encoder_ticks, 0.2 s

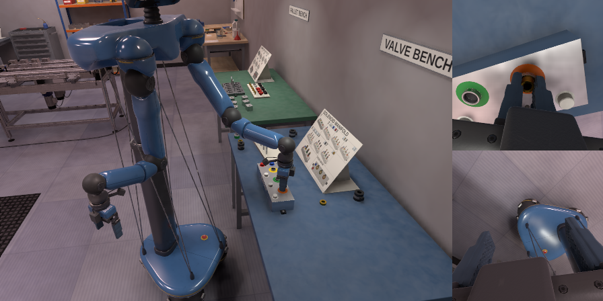R joints 97 -7 120 0 -113 0, 43 -514 114, 0 0 -100, -99 12 0, 94. L joints -21 37 53 0 -90 21, 607 13 81, 0 0 -100, 0 -100 0, 17. Torso joints 806. Base. Camera 798 -1106 959, -33 79 -52, 93 37 -3
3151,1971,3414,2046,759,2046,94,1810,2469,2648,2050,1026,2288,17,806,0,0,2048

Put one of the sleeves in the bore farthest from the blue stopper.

3150,1971,3414,2046,758,2047,94,1810,2469,2644,2051,1029,2287,36,806,0,0,2048
